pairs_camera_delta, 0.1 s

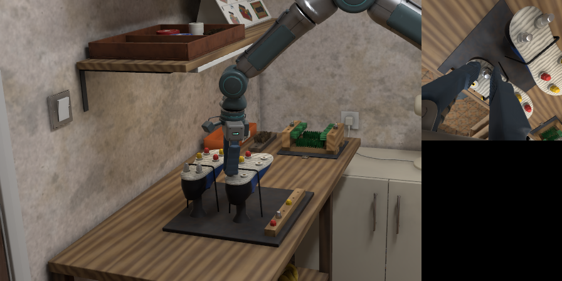R 52 75 1716, -4 92 38, -13 -38 91, 24. Camera 1557, -5 -96 -29

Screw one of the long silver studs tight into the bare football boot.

position x=-3 y=-6 z=-1 rotation rx=+0.1 ry=-16.6 rz=-5.5 grip=+5
